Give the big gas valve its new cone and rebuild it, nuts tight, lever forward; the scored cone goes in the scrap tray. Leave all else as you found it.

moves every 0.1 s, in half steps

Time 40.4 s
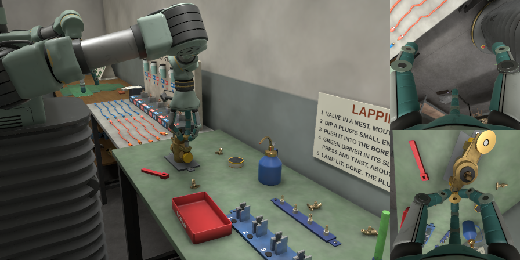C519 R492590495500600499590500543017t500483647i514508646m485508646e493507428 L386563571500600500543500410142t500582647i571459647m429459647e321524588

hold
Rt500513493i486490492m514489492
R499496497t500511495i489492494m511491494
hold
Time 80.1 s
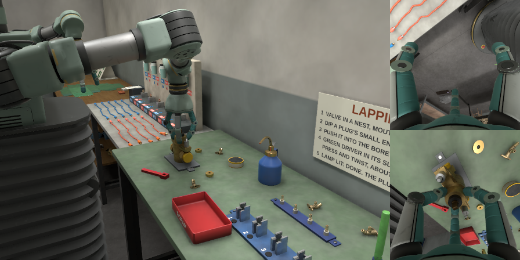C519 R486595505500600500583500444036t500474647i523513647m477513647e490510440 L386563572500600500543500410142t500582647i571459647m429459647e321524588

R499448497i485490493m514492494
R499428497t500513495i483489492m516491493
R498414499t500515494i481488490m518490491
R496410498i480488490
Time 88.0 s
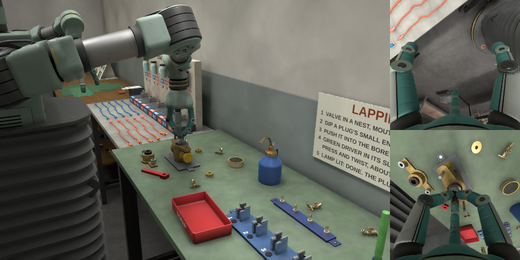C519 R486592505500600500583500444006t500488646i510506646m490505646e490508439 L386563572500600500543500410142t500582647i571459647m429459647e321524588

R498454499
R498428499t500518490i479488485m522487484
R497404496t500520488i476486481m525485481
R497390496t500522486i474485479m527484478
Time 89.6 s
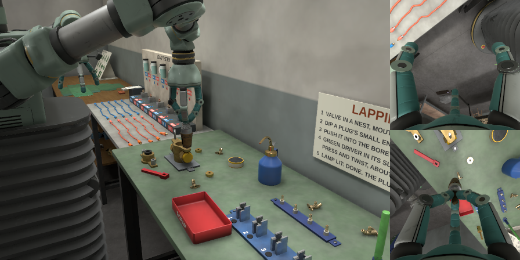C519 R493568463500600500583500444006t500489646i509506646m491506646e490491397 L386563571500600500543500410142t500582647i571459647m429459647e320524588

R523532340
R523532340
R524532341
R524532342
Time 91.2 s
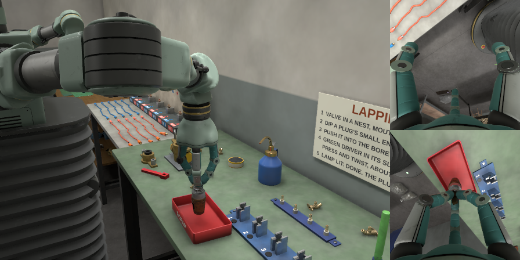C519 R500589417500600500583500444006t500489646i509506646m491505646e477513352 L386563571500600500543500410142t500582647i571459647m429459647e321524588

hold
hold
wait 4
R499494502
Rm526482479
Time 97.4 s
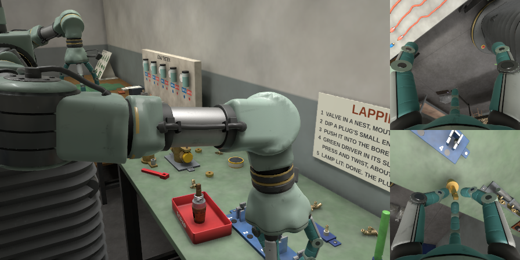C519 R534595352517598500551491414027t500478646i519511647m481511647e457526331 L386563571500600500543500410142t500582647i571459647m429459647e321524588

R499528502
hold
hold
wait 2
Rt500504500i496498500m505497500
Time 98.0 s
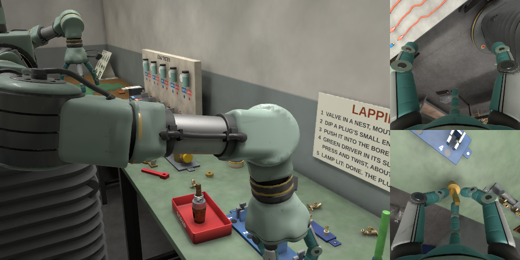C519 R534598352518598500551491414027t500478646i519511647m481511647e457526332 L386563571500600500543500410142t500582647i571459647m429459647e321524588

hold
Rt500504500i495498500m505497500
Rt500504501i495498500m505497500
Rt500504501i495497500m505497500
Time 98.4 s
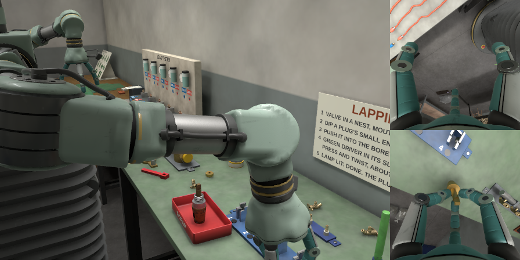C519 R534598352518598500551491414016t500483647i514508647m487508647e457526332 L386563571500600500543500410142t500582647i571459647m429459647e321524588

Rt500505500i495497500m505497500
Rt500506500i499499500m505497500
Rt500506499m501499499
Rt500507496i490494494m509494494
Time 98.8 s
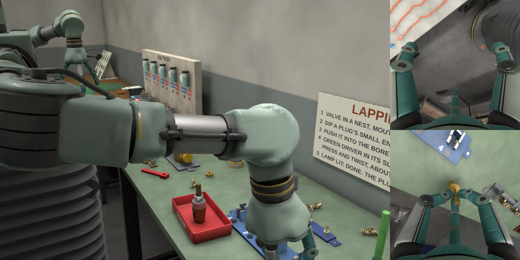C519 R534598352518598500551491414010t500488648i513508648m490506648e457526332 L386563571500600500543500410142t500582647i571459647m429459647e321524588

Rt500511493i481489489m516490489
R498490499t500512492i480488487m518489488
R497478501i482489489m517491489
R497456501500496500500t500513493i483490489
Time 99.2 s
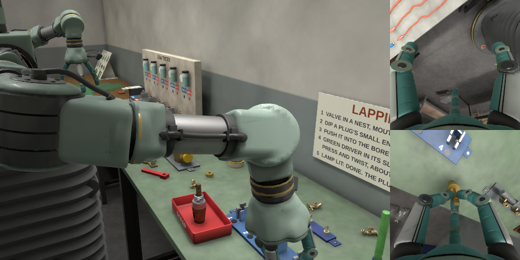C519 R534598352517598500551491414007t500488646i510506647m491505646e457526332 L386563571500600500543500410142t500582647i571459647m429459647e321524588

R497428501500492500500t500515492i481489487m519490487
R499398502499488502500t500517491i479488486m521489486
R497368501499482502500t500518489i477486483m523488483
R496348509499478502500
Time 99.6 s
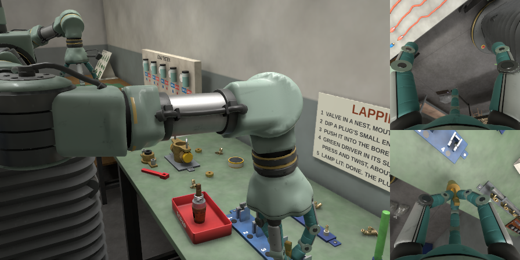C519 R534585352517599501556491417006t500488646i510506646m491505646e456525331 L386563571500600500543500410142t500582647i571459647m429459647e321524588

R491340522499474502500t500518490
R483354549498472504500m523488484
R470382583498470504500
R460418614496470503500
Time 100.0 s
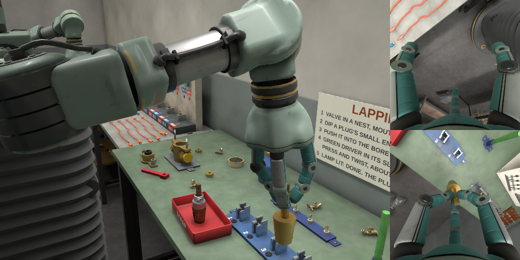C519 R532563358515599503567492426006t500489646i510506646m491505646e458520333 L386563571500600500543500410142t500582647i571459647m429459647e321524588

R454454636497472501500
R449480646499474502500
R448496653499474502500
R445502653501474503500
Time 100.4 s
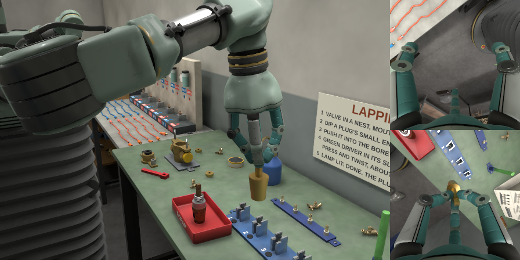C519 R527558377514599504576491436006t500488646i510506646m491505646e462517336 L386563571500600500543500410142t500582647i571459647m429459647e321524588

R447504654501476503500e546466547
R448504653501476503500
R446504652501476503500
R446502652502476501500
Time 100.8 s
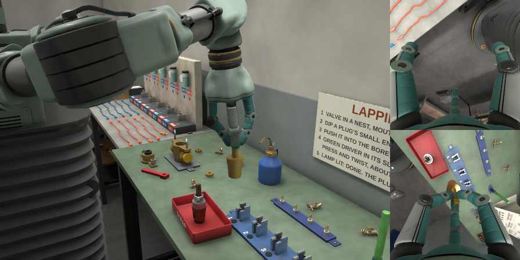C519 R518560404512599505585492448006t500488646i510506646m491505646e470512344 L386563571500600500543500410142t500582647i571459647m429459647e321524588

R445502653502476501500
R447504654500476500500
R447504654500474500500
R448504653502474501500
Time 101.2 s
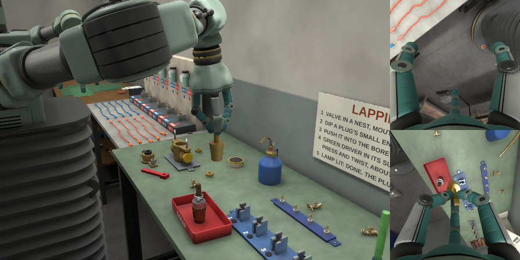C519 R511561428511599506591492460006t500488646i510506646m491505646e480507358 L386563571500600500543500410142t500582647i571459647m429459647e321524588

R448504653502474501500
R448504653502476501500
R446504652502476501500
R446502652502476501500
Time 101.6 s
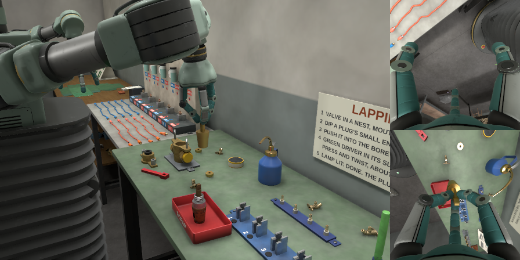C519 R503562452510599508596493472006t500488646i510506646m491505646e490505377 L386563571500600500543500410142t500582647i571459647m429459647e321524588

R449502651502476501500
R449502651502476501500
R449504651502476501500
R447504650502476501500
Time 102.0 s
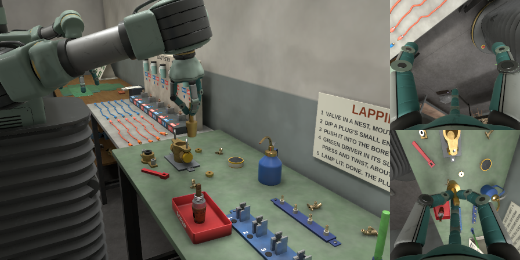C519 R496563476508599509599493485006t500488646i510506646m491505646e494503400 L386563571500600500543500410142t500582647i571459647m429459647e321524588

R449504646502476501500
R453504633503478499500
R461506612503480499500
R469518583503482499500
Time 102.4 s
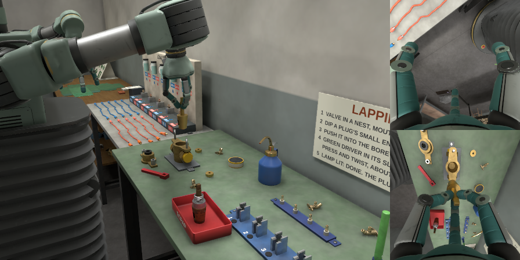C519 R488565498507599510600494497006t500488646i510506646m491505646e494503422 L386563572500600500543500410142t500582647i571459647m429459647e321524588

R479538552503484499500m523489485
R490550526503488499500
R496554509
R497542501500496500500
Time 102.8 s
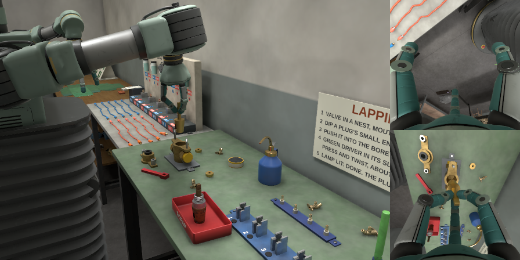C519 R486571505506599511600493504006t500488646i510506647m492505647e493508429 L386563572500600500543500410142t500582647i571459647m429459647e321524588

R498524499
R499508497500498500500
hold
hold
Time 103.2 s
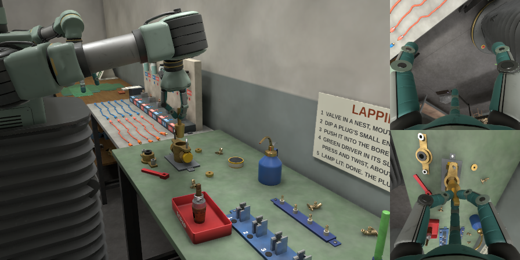C519 R486576505506599511600493505006t500488646i510506647m492505647e494510429 L386563572500600500543500410142t500582647i571459647m429459647e321524588

hold
hold
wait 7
R498506495
R497520496499500497500
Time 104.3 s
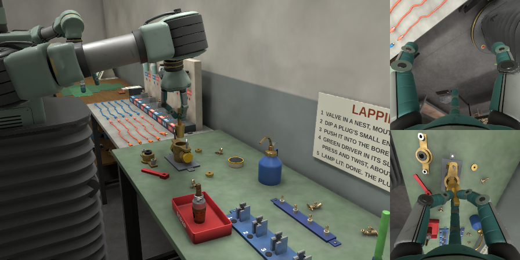C519 R486576505506599511600493505006t500488646i510506647m492505647e494510429 L386563571500600500543500410142t500582647i571459647m429459647e321524588

R497538496
R499548497
R499556497
R499556497
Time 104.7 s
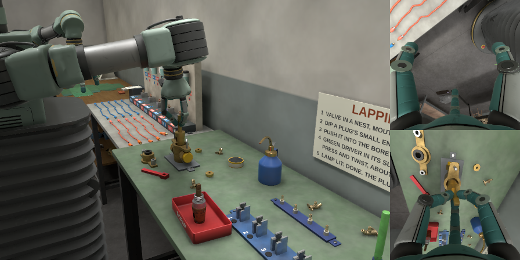C519 R486582505507599511600493505006t500488646i510506647m492505647e494514430 L386563572500600500543500410142t500582647i571459647m429459647e321524588

R497552496
R499544497500500500500
R499536497
R499526497
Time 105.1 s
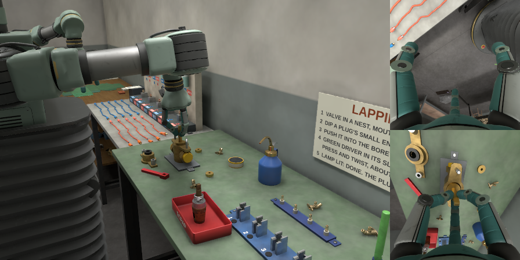C519 R486591505507599510600493505006t500488646i510506647m492505647e495520430 L386563571500600500543500410142t500582647i571459647m429459647e321524588

R499516497
hold
hold
hold
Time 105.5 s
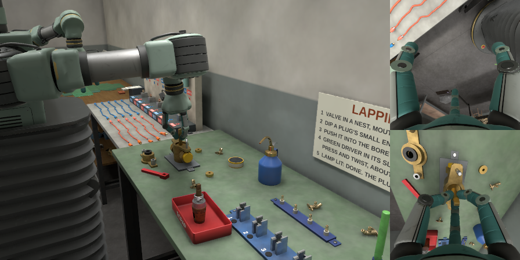C519 R486594505507599511600493505006t500489646i510506646m492505647e495521431 L386563571500600500543500410142t500582647i571459647m429459647e321524588

Rt500509496i487492493m512494493
R499496497t500499500i499500500m500499500
R499484497t500499500i501501500m499501500
R499468497t500498500i502501500m498501500
R498446499t500497499i503501499m498502499
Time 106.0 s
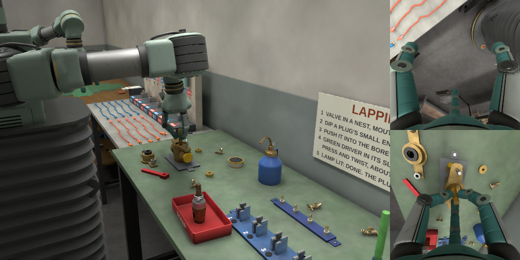C519 R486592505507599510600493505011t500486647i512508647m489506647e495520430 L386563571500600500543500410142t500582647i571459647m429459647e321524588

R499426497500502500500t500492499i506503499m492505499
R499420493499506502500t500493500i506503500m491505499
R502422483499512502500m494503500
R506442461498516504500
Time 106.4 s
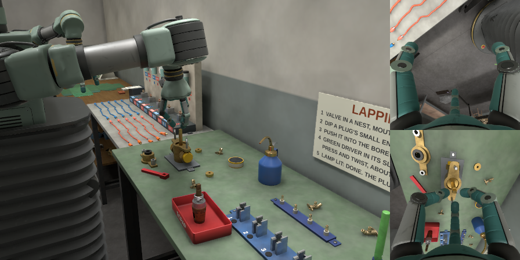C519 R486582505507599510600493504025t500479646i518510647m482510646e494513429 L386563571500600500543500410142t500582647i571459647m429459647e321524588

R510462434498518504500
R516480399498520504500
R521488370497524505500
R525492349497526505500e511506363
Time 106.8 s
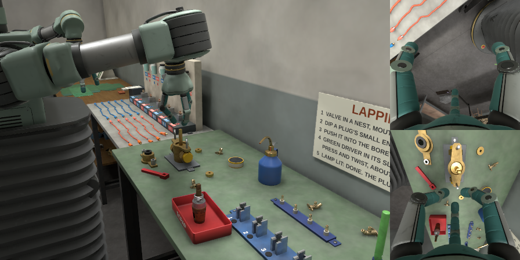C519 R488576492506599509600495492027t500479646i519511647m481511646e496510417 L386563572500600500543500410142t500582647i571459647m429459647e321524588

R527494340497528505500
R526494337496528505500
R526494337496528505500
R526492337495530506500
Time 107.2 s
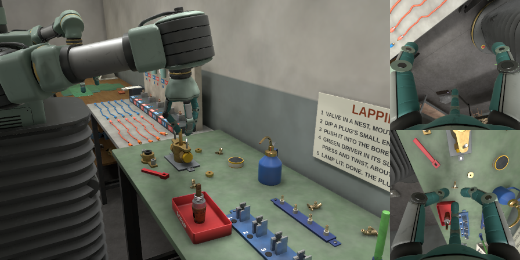C519 R492576470504600507598497479027t500479646i519511647m481511646e495511393 L386563571500600500543500410142t500582647i571459647m429459647e321524588

R526492337495530506500
R527494335496530505500
R526494337496528505500
R526494341496528505500
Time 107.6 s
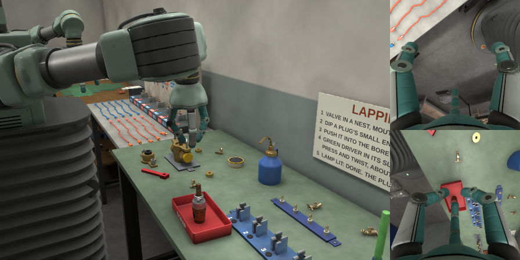C519 R497575442502600504593499462027t500479646i519511647m481511646e488512369 L386563571500600500543500410142t500582647i571459647m429459647e320524588

R524496351494526504500
R519502375494524504500
R514512402495520502500
R508534437496518503500
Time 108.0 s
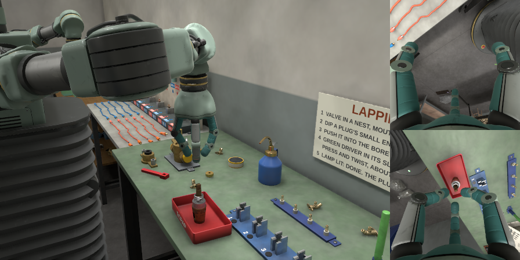C519 R500575421501600501587500450027t500479646i519511647m481511646e478514353 L386563571500600500543500410142t500582647i571459647m429459647e321524588

R506556465497514501500
R502564483497510501500
R501558494
R499538497
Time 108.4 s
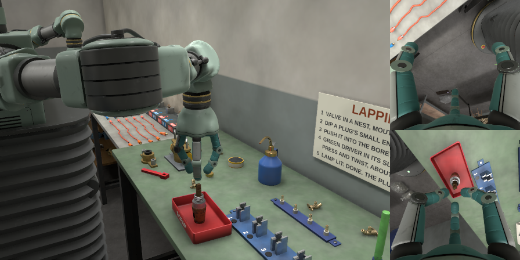C519 R501583417500600500583500445027t500479646i519511647m481511646e477519351 L386563571500600500543500410142t500582647i571459647m429459647e321524588

R498520499
hold
hold
hold
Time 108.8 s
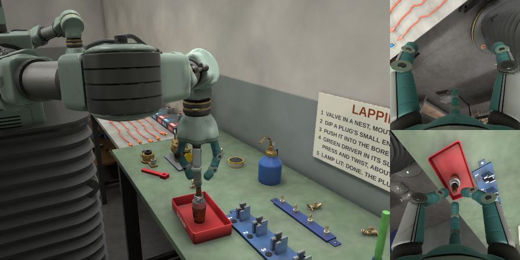C519 R501587417500600500583500445027t500479646i519511647m481511646e477520351 L386563571500600500543500410142t500582647i571459647m429459647e321524588

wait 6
R497498501
hold
hold
hold
hold
R498510499t500491500i507504500m493504500
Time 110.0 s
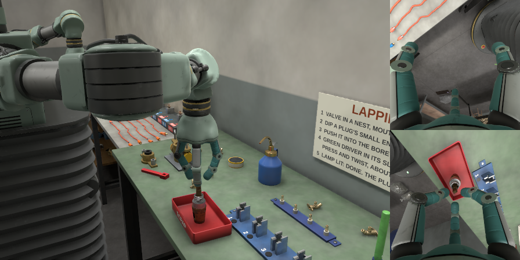C519 R501587417500600500583500445028t500478646i519511647m481511646e477520351 L386563571500600500543500410142t500582647i571459647m429459647e321524588

R499522502
R499542502
R500554504i503502500
R499562502
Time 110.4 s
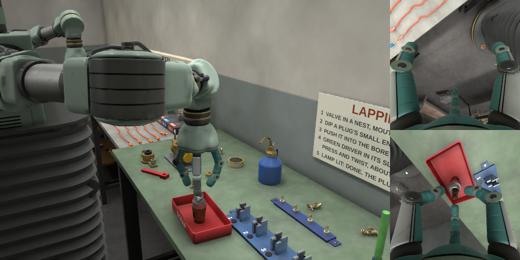C519 R501593417500600500583500445043t500470646i526515647m474515646e478522352 L386563571500600500543500410142t500582647i571459647m429459647e321524588

R500560500
R498552499
R498542499
R498528499
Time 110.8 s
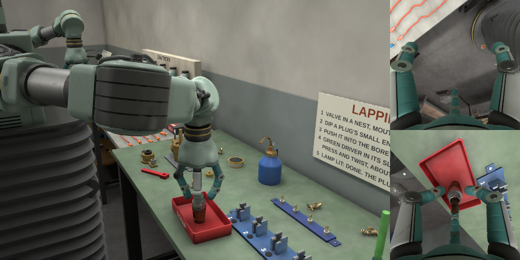C519 R501601417500600500583500445044t500470646i526515647m474515646e479525353 L386563571500600500543500410142t500582647i571459647m429459647e321524588

R498514499
hold
hold
hold
Rt500504500i496498500m503498500
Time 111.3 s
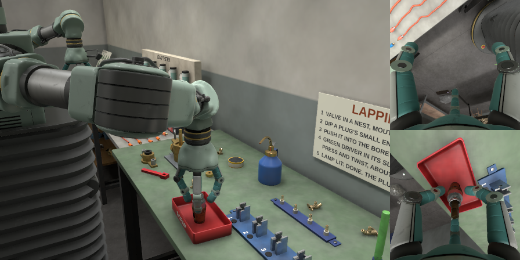C519 R501603418500600500583500445044t500470646i526515647m474515646e479526353 L386563571500600500543500410142t500582647i571459647m429459647e321524588

Rt500505500i495497500m504498500
Rt500505500i495497500m504498500
Rt500505500i495497500m504498500
Rt500505500i495497500m504498500
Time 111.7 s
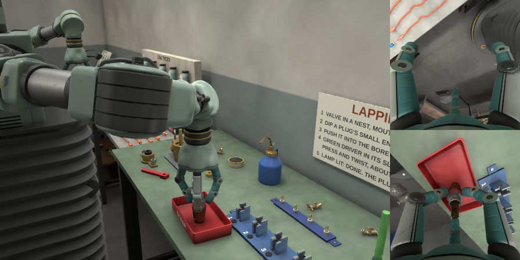C519 R501603418500600500583500445031t500477646i520512647m479512646e479526353 L386563571500600500543500410142t500582647i571459647m429459647e321524588

Rt500505500i495497500m504498500
Rt500505500i495497499m504498500
Rt500501500i498498499m501499500
Rt500505498i492495496m507496497
Rt500510495i486492492m513492493
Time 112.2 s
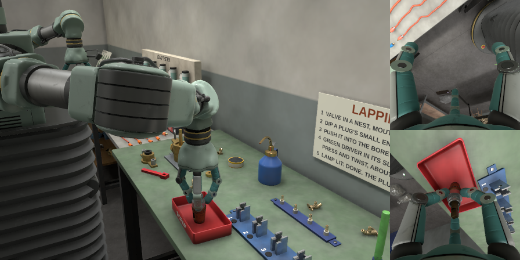C519 R501603418500600500583500445025t500479647i517510647m481511647e479526353 L386563571500600500543500410142t500582647i571459647m429459647e321524588

R499496497t500513493i482490490m517490491
R498482499i483491491m516491492
R498466499t500512495
R498444499t500507497i489493495m511494495
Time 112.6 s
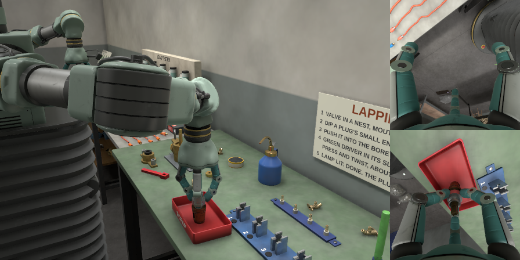C519 R501601417500600500583500445024t500480646i517510646m482511646e479526353 L386563571500600500543500410142t500582647i571459647m429459647e321524588

R498428499
R498416499t500509496i488493494m512493494
R498412499t500510496i486492493m513492493e495458497
R497414505t500512495i484492492m515491492
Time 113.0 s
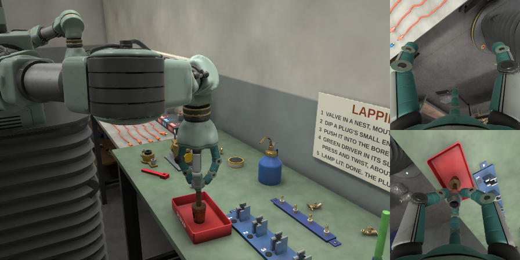C519 R501590417500600500583500445024t500480646i517509646m482510646e478521351 L386563571500600500543500410142t500582647i571459647m429459647e321524588

R496422513
R491440536500502500500i484491492m516491492
R488458561
R482472596
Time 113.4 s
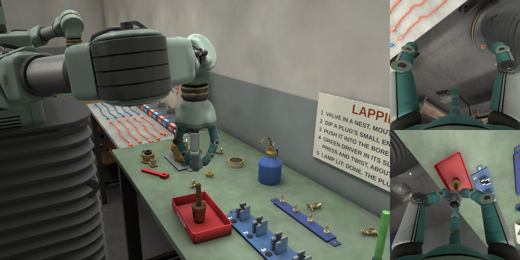C519 R500580422500600500583500444024t500480646i516510646m482510646e480516355 L386563571500600500543500410142t500582647i571459647m429459647e321524588

R478478623
R475482643
R470482652
R468482656
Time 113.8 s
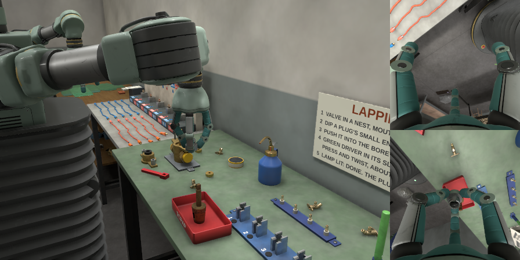C519 R496577445500600499583500444024t500480646i516509646m482510646e489513373 L386563571500600500543500410142t500582647i571459647m429459647e321524588

R468482656
R470482657
R471482655
R471482655
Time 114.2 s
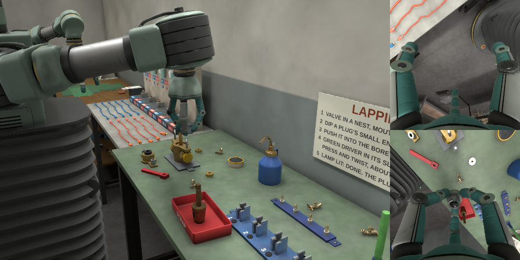C519 R492575470500600499583500444024t500480646i516509646m482510646e496511397 L386563571500600500543500410142t500582647i571459647m429459647e321524588

R469482654
R470482652
R472482644
R475488624
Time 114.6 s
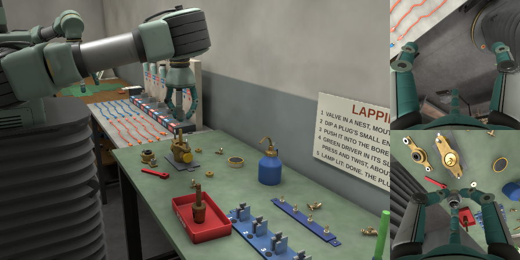C519 R488572494500600499583500444024t500480646i516509646m482510646e495509421 L386563572500600500543500410142t500582647i571459647m429459647e321524588

R480496599
R485520566
R492540539
R497552516
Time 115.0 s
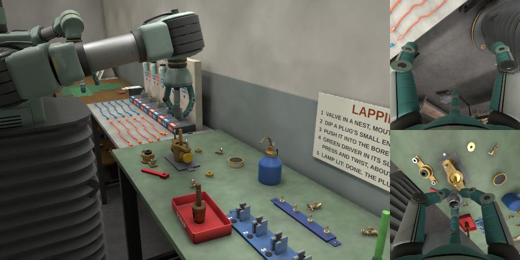C519 R486576505500600500583500444024t500480646i516509646m482510646e492510434 L386563572500600500543500410142t500582647i571459647m429459647e321524588

R500550504
R498534499
hold
hold
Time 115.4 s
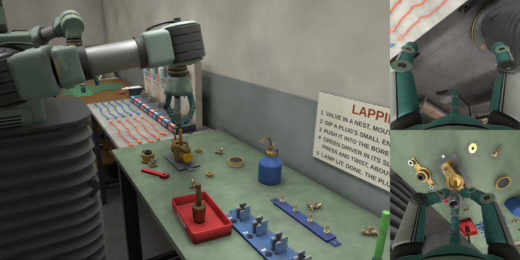C519 R486582506500600500583500444024t500480646i516509646m482510646e493515436 L386563571500600500543500410142t500582647i571459647m429459647e321524588

hold
R499498497
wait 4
R501504498
R500512500
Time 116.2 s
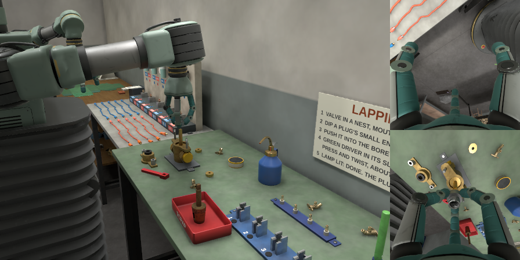C519 R486582506500600500583500444024t500480646i516509646m482510646e493515436 L386563571500600500543500410142t500582647i571459647m429459647e321524588

R502522501
R500528500
R501528498
R499524497
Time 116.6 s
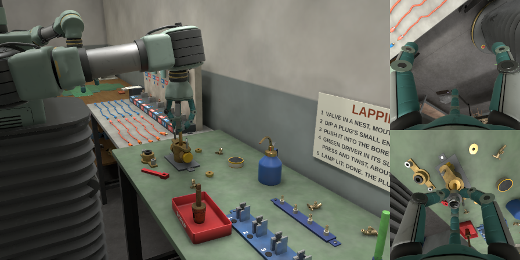C519 R487586506500600500583500444024t500480646i516509646m482510646e493518436 L386563572500600500543500410142t500582647i571459647m429459647e321524588

R499516497
R498508499
R499504497
R497502496
